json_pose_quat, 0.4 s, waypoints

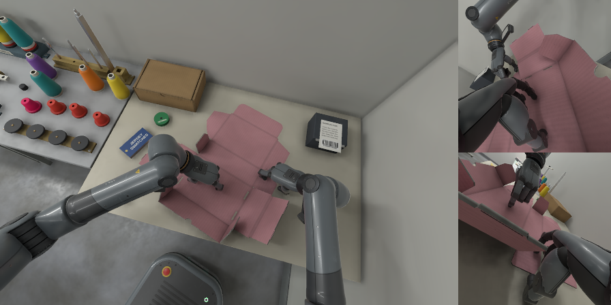R 659 -89 2, 3 10 -99, 20 97 11, 27, tips 17 16 107, 27 76 109, 6 44 75, -13 40 67. L 536 101 16, 1 0 -100, -36 93 0, 42, tips 17 -6 120, 27 -86 121, 6 -44 75, -13 -40 67. Base. Camera 410 -21 695, 35 16 -92, 51 -86 5
{"right": {"position": [0.659, -0.089, 0.002], "rotation": [0.011, 0.100, 0.994, 0.052], "gripper": 0.027, "thumb": [0.017, 0.016, 0.107], "index": [0.027, 0.076, 0.109], "middle": [0.006, 0.044, 0.075], "ring": [-0.013, 0.040, 0.067]}, "left": {"position": [0.536, 0.101, 0.016], "rotation": [0.006, -0.182, 0.983, -0.001], "gripper": 0.042, "thumb": [0.017, -0.006, 0.120], "index": [0.027, -0.086, 0.121], "middle": [0.006, -0.044, 0.075], "ring": [-0.013, -0.040, 0.067]}, "base": [0.000, 0.000, 0.000]}

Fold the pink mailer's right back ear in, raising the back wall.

{"right": {"position": [0.660, -0.076, -0.001], "rotation": [0.006, 0.096, 0.994, 0.052], "thumb": [0.017, 0.016, 0.108], "index": [0.026, 0.076, 0.109], "middle": [0.006, 0.044, 0.074]}, "left": {"position": [0.533, 0.103, -0.002], "rotation": [-0.002, -0.181, 0.983, 0.011], "gripper": 0.048, "thumb": [0.018, -0.003, 0.120], "index": [0.027, -0.092, 0.121], "middle": [0.006, -0.044, 0.074], "ring": [-0.013, -0.040, 0.066]}}
